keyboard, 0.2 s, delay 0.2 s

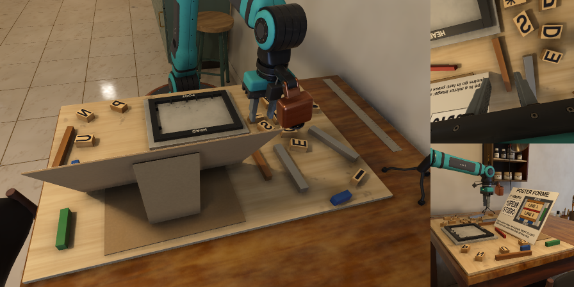R 135 439 542, -1 100 0, 96 1 28, 40. Camera 593, 2 71 70, 100 -3 0

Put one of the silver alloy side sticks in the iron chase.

> d21 f19 s17
